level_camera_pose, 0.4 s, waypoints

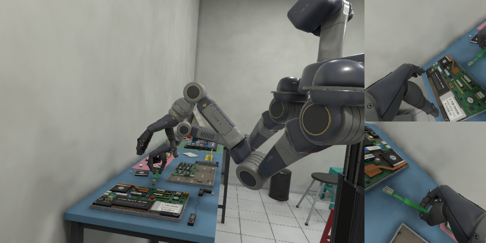R -95 365 1117, 0 100 1, -100 0 6, 9, tips 15 33 124, 24 57 126, 6 58 125, -10 40 61, -21 40 55. L -67 202 818, 0 100 0, 98 0 -19, 96, tips 15 12 123, 21 -106 124, 4 -106 125, -13 -107 122, -28 -104 102. Base. Camera 404, 1 11 99, 100 -7 0
R476591529500600501400500506009t500500500i500500500m500500500r500500500l500500500 L483550455500600500598500481096t500500500i500500500m500500500r500500500l500500500 B500500500

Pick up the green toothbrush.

R476587529500600500400500506000t502515495i498492498m500494497r500501496l500500497
